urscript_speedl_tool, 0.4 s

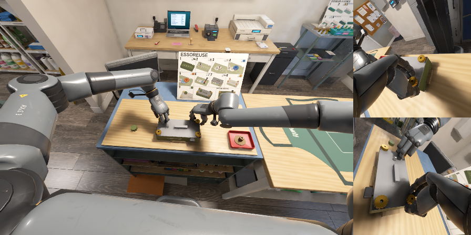R 114 560 397, 1 100 0, -78 1 62, 33, tips 17 22 124, 26 71 125, 6 71 125, -13 40 66. L -90 559 412, -1 100 0, -69 -1 72, 34, tips 17 -22 124, 26 -72 125, 6 -72 125, -13 -40 67. Base. Head 6 53. Camera 642, 0 80 60, 100 0 0

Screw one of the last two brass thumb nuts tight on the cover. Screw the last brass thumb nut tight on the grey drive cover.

speedl(in_tool([-0.003, 0.001, -0.001, -0.01, -0.01, -0.76]), a=5) # right
rq_move(168) # right
set_thumb([0.000, 0.000, 0.000]) # right
set_index([0.000, 0.000, 0.000]) # right
set_middle([0.000, 0.000, 0.000]) # right
set_ring([0.000, 0.000, 0.000]) # right
speedl(in_tool([0.000, -0.003, 0.000, 0.00, 0.01, -0.77]), a=5) # left
rq_move(165) # left
set_thumb([0.000, 0.000, 0.000]) # left
set_index([0.000, 0.000, 0.000]) # left
set_middle([0.000, 0.000, 0.000]) # left
set_ring([0.000, 0.000, 0.000]) # left
set_base([0.000, 0.000, 0.000])
set_head([0.00, 0.00])
